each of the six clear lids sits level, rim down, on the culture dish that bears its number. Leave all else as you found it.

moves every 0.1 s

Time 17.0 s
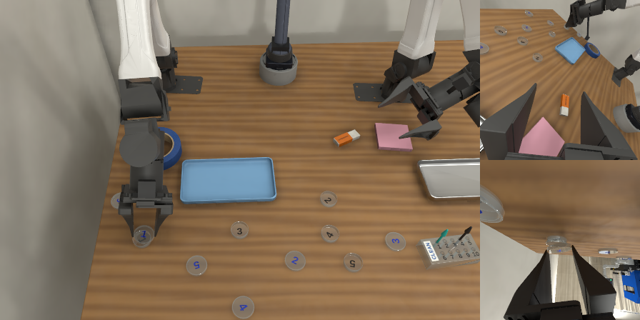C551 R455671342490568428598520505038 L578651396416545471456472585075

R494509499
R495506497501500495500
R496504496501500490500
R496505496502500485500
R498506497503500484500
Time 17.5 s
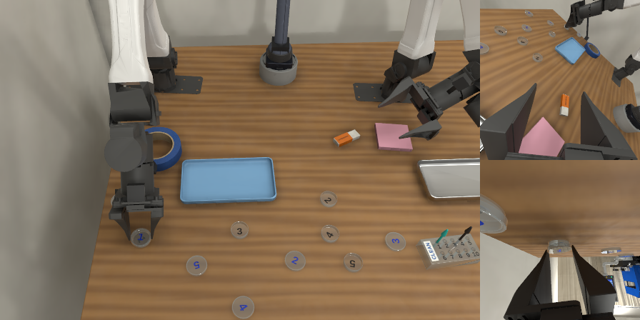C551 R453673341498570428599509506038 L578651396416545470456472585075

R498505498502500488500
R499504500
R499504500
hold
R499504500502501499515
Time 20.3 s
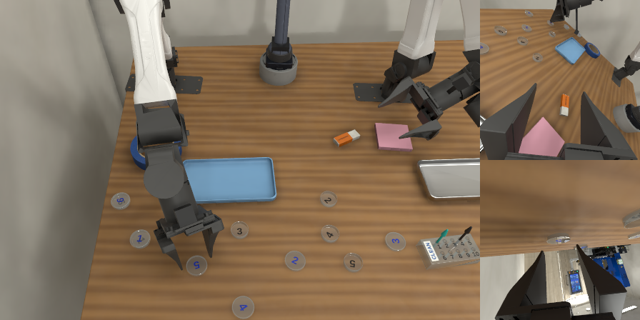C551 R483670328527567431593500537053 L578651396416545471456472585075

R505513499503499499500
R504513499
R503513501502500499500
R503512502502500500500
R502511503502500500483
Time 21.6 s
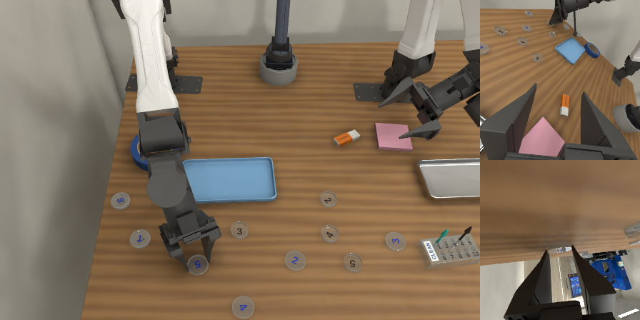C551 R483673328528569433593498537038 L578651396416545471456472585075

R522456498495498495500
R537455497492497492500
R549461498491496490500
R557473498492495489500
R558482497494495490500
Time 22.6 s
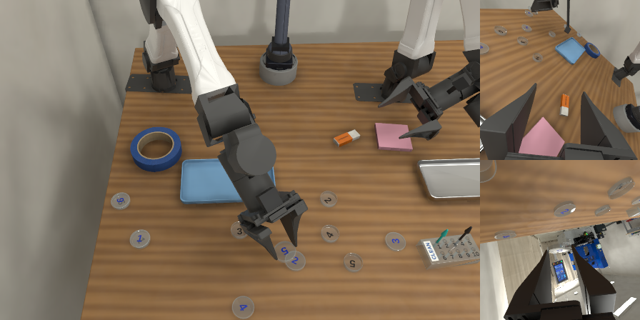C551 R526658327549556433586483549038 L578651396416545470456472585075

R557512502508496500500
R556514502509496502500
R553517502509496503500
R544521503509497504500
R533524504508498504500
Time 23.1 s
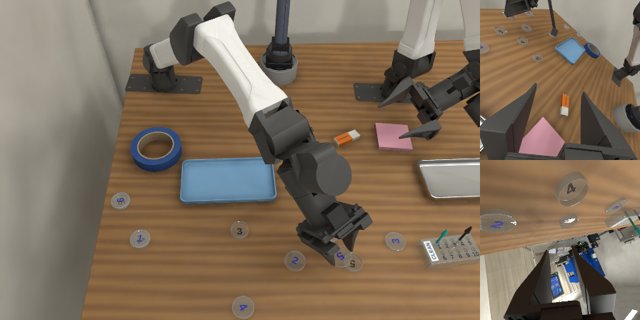C551 R550662327553563443582478552038 L578651396416545470456472585075

R520522504
R511519503
R505513502502500501500
hold
hold
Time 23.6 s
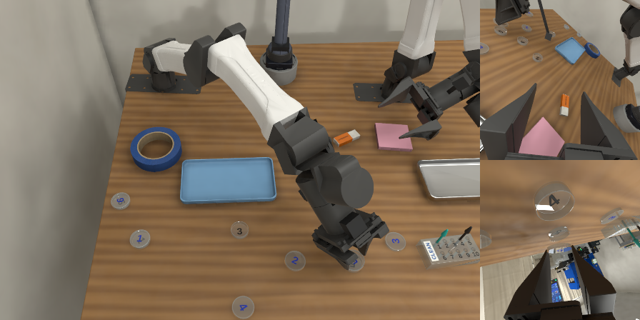C551 R555667327553566446582477552038 L578651396416545470456472585075

R502516504503499501500
R502522506
R502522506
R503518505502500501500
R504510505498500505500
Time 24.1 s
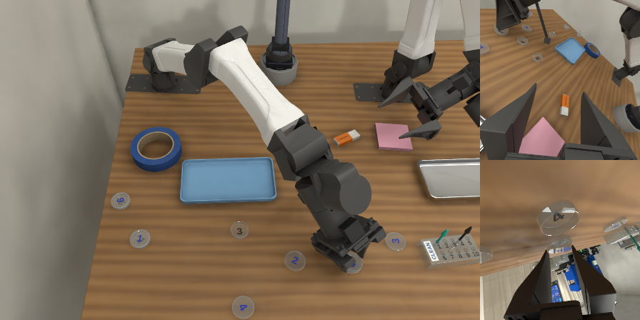C551 R556671328553567447582477553038 L578651396416545470456472585075

R504507504494500509500
R504508504492500512500
R503510505492500514500
R502510505494499511500
hold
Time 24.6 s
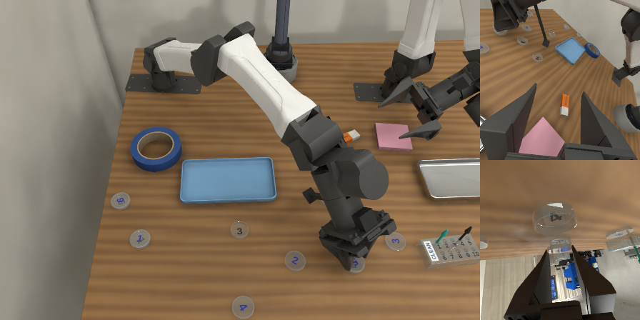C551 R557670329542566438584496553038 L578651396416545470456472585075

hold
hold
R500503502501500501500
R500496500501500499500
R497497498505500495500
R495499496510500490500
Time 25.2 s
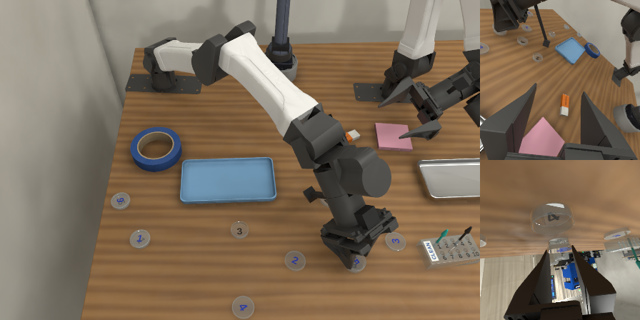C551 R557670329543567440584494554038 L578651396416545470456472585075

R493497494511500488500
R493497493510501489500
R495501496506501493500
hold
R498504499502500499500
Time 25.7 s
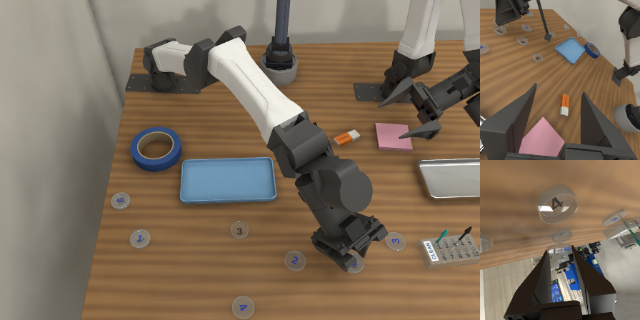C551 R555668327553566447582477552038 L578651396416545471456472585075

hold
hold
R504502503499499500500
R507502505498499500500
R505504506
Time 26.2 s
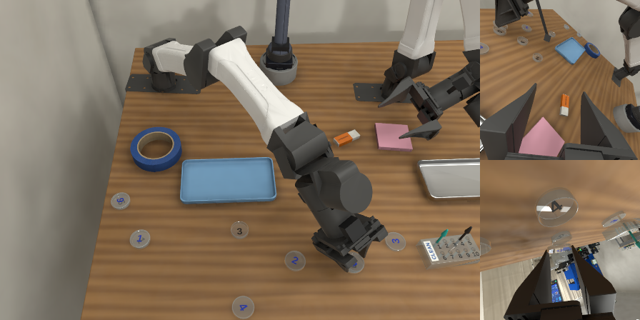C551 R556669328553566447582477553038 L578651396416545470456472585075

R505502507
R506500506496500503500
R506503506494499508500
R504507507492499513500
R502510507492500515500
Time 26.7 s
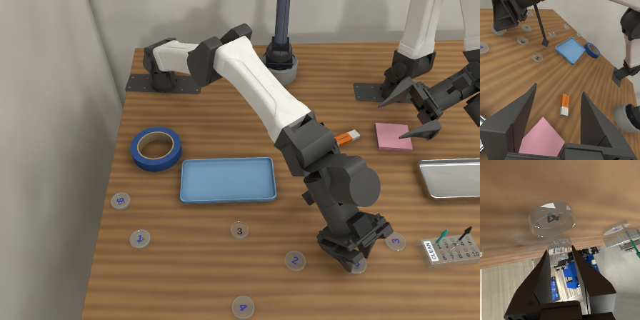C551 R558671328548565442583487554038 L578651396416545471456472585075

R500511505495500512500
hold
R499511503
hold
hold
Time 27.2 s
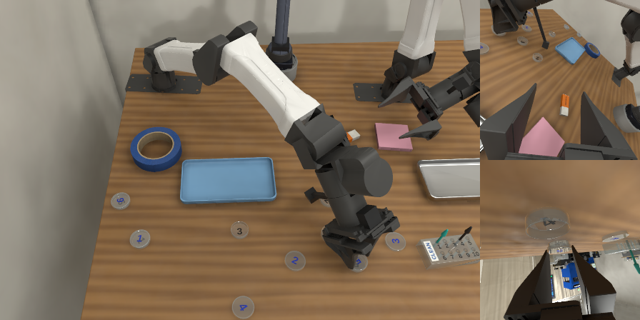C551 R558671330543566438584497555038 L578651396416545470456472585075

R498510501501500502515
hold
R499510502
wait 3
R498492499500500501500
R495476496498501499500
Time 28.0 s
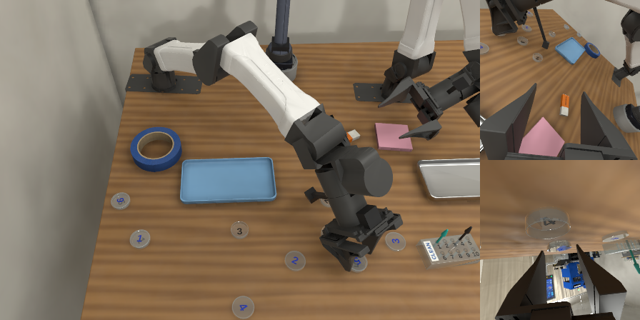C551 R558670329542566438584497554053 L578651396416545470456472585075

R486470493496501497500
R471472490494502496500
R455472485492504494500
R447471479489506493500
R445474475490506494500
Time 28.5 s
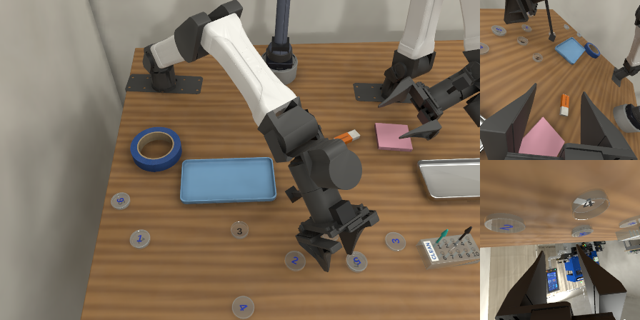C551 R544664325542560432586497550053 L578651396416545471456472585075

R445482476492505496500
R444492478497505498500
R444501480501505501500
R446509478504505503500
R449515479507505504500
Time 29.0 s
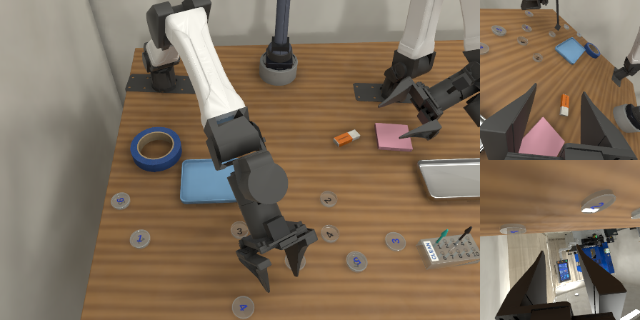C551 R518663315536557426591497542053 L578651396416545470456472585075

R457519480508504504500
R467521484507503504500
R477525492506502503500
R487526499505501503500
R494520502504500502500
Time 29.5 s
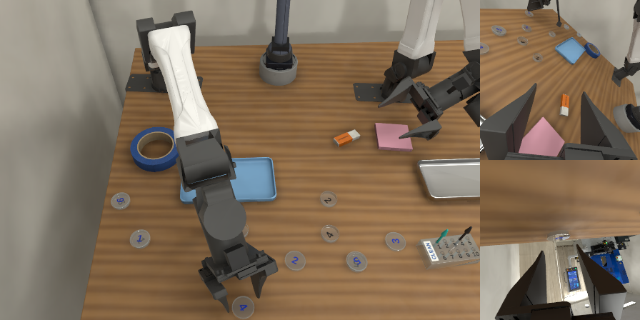C551 R504669309529565429593498537053 L578651396416545470456472585075

hold
hold
R502511501
R504512500
R503513499
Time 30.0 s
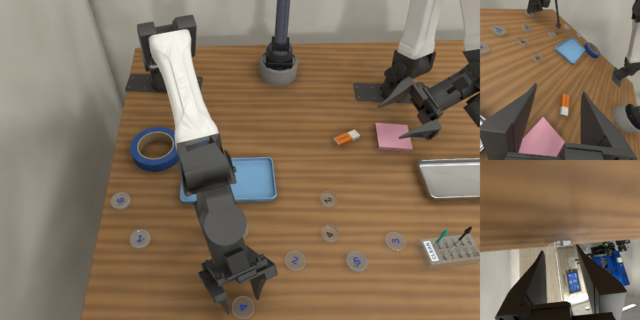C551 R504671309529566430593498537053 L578651396416545470456472585075

R503513500
R503514502502500501500
R502514503502500501500
R502513503
R502513503502500500483
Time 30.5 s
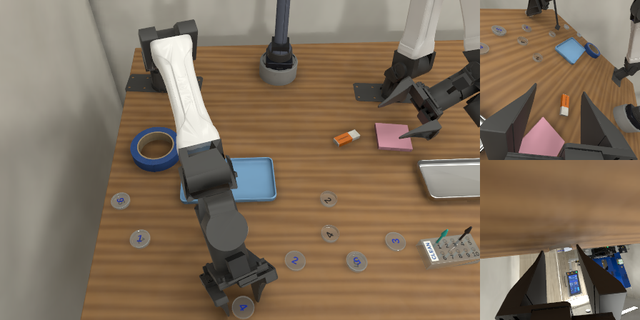C551 R504674309528566431593498537053 L578651396416545471456472585075

hold
hold
R501514504502500501497
hold
R500514504503500501500
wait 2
R500494501501500500500
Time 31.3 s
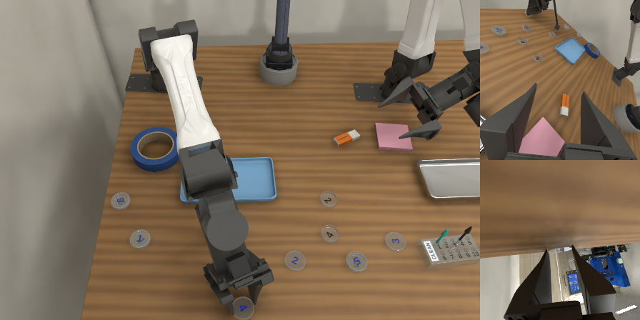C551 R504673308529566430593498537038 L578651396416545471456472585075

R502477500499500499500
R511468508497498497500
R519464517496497494500
R531462527494495490500
R540463532493493488500
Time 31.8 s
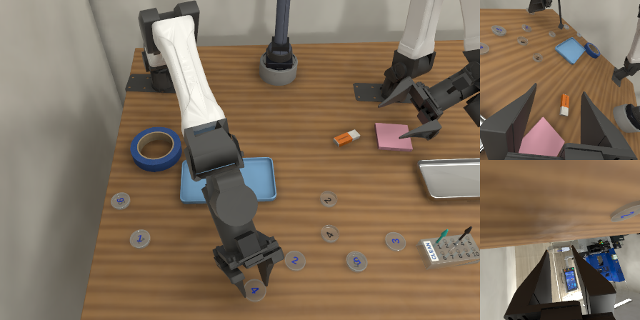C551 R512665316536562430591493541038 L578651396416545471456472585075

R545471536494492488500
R546482538497492489500
R545493541502492492500
R544500541506492494500
R544506539508493497500
